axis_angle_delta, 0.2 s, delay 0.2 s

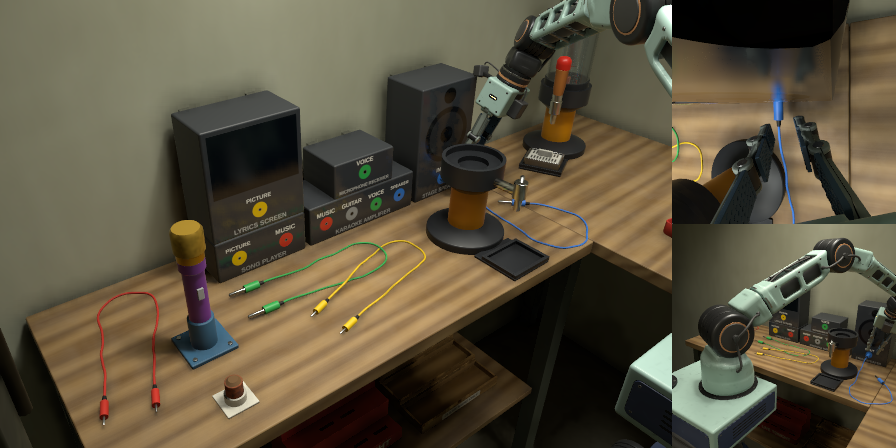R 682 -202 97, 24 29 -92, 24 -94 -23, 29. Base. Camera -98 719 671, 68 -50 -53, -59 -81 -1

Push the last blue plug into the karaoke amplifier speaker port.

position: -7.1 -5.2 -0.2; rotation: -0.35 -0.16 0.92 25.5
base: 0.0 0.0 0.0
